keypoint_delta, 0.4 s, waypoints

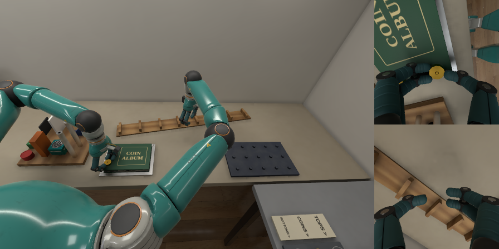R 46 576 641, 0 100 1, -53 1 -85, 33, tips 0 -26 129, 12 24 131, -12 25 131. L -294 617 401, 0 100 -1, -30 -1 -96, 21, tips 0 21 129, 12 -19 131, -12 -15 130. Base. Camera 651, 4 68 73, 100 -6 0

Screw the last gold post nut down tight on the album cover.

R500500500498500496502500504t500500500i500500500m500500500 L500501500496500487504500511t500505501i500495499m500490500 B500500500
